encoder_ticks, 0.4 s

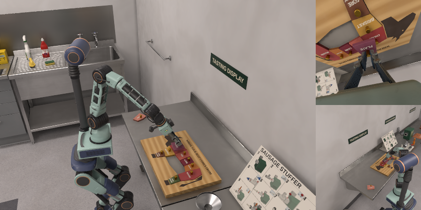R joints 50 12 9 110 33 38 -64, 495 -278 113, 54 1 -84, 1 100 2, 15. Torso joints 266. Base. Camera 155 -1556 1142, 15 85 -50, 98 -19 -2
2617,2183,2153,3303,2423,2477,1324,15,266,0,0,2048

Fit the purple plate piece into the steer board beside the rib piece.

2707,2232,2143,3293,2476,2522,1133,8,266,0,0,2048
